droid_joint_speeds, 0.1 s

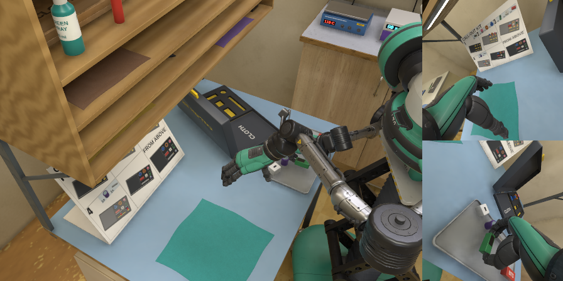R joints -8 9 -43 129 -42 -110 45, 287 -114 870, -16 -27 -95, 91 -40 -4, 44, tips 15 18 124, 24 77 125, 6 77 125, -10 40 60, -21 40 55. L joints 98 46 -100 117 54 -73 79, 488 99 1021, 0 0 -100, -100 0 0, 96, tips 15 12 123, 21 -106 124, 4 -106 125, -13 -107 122, -28 -104 102. Torso joints 321. Base. Camera 536 775 1846, 6 -70 -71, -100 -8 0

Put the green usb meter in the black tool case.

[0.43, -0.14, 1.04, 0.06, 1.52, 0.12, -0.94, 0.70, 0.000, 0.000, 0.000, 0.000, 0.000, 0.000, 0.000, 0.000, 0.000, 0.001, 0.004, -0.014, -0.001, 0.006, -0.016, 0.01, 0.00, 0.01, 0.00, 0.01, -0.01, 0.00, 0.00, 0.000, 0.000, 0.000, 0.000, 0.000, 0.000, 0.000, 0.000, 0.000, 0.000, 0.000, 0.000, 0.000, 0.000, 0.000, -0.004, 0.000, 0.000, 0.00]
